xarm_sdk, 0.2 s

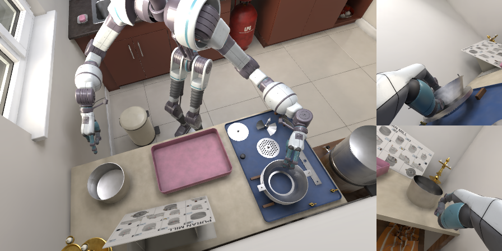R 656 -118 102, 22 14 -97, 83 50 26, 0, tips 45 96 117, 40 136 150, 8 50 80. L 238 800 85, 74 17 -65, -64 -14 -76, 0, tips 22 -49 152, 32 -67 154, 6 -69 154. Base. Camera 752 675 1113, -37 -35 -86, -56 83 -9
right.set_servo_cartesian([655.8, -117.9, 102.0, 165.1, -0.2, 121.3])
right.set_gripper_position(0)
right.move_thumb(44.8, 96.1, 117.4)
right.move_index(40.2, 136.4, 149.5)
right.move_middle(7.8, 50.1, 80.4)
left.set_servo_cartesian([237.5, 800.3, 84.9, -130.8, 0.0, -77.4])
left.set_gripper_position(0)
left.move_thumb(22.1, -49.2, 151.9)
left.move_index(31.9, -66.9, 154.3)
left.move_middle(5.5, -68.6, 154.4)
base.move(0.0, 0.0, 0.0)

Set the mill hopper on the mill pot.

right.set_servo_cartesian([655.7, -118.2, 101.9, 165.1, -0.2, 121.3])
right.move_thumb(44.8, 95.9, 117.5)
right.move_index(40.3, 135.7, 149.1)
right.move_middle(7.8, 50.1, 80.3)
left.set_servo_cartesian([237.7, 799.8, 102.1, -123.7, -0.2, -77.4])
left.move_thumb(25.5, -80.6, 137.1)
left.move_index(28.7, -45.2, 143.8)
left.move_middle(6.6, -55.2, 147.3)
base.move(-0.2, 0.1, 0.0)
